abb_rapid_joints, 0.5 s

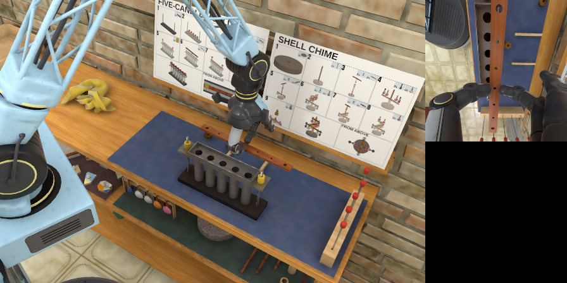R joints 9 29 4 118 -7 30 -21, 646 -64 242, 3 -3 -100, 93 36 1, 14, tips 0 -22 159, 30 98 175, 0 16 161, -30 106 172. Torso joints 594. Camera 79 -702 1078, 42 58 -70, 82 -57 1
MoveAbsJ [8.9,29.3,4.0,118.2,-6.9,30.4,-20.9], vmax, fine, tool0;
g_MoveTo 14.0;
Set_thumb [0.0,-21.8,158.6];
Set_index [30.3,97.8,175.0];
Set_middle [0.0,15.5,160.6];
Set_ring [-30.3,106.1,171.6];
Set_torso [594.5];

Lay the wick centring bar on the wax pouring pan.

MoveAbsJ [3.1,28.7,2.7,124.8,-8.6,23.9,-15.7], vmax, fine, tool0;
g_MoveTo 0.0;
Set_thumb [0.0,-14.4,154.9];
Set_index [30.3,94.5,176.1];
Set_middle [0.0,3.1,154.0];
Set_ring [-30.3,108.8,169.7];
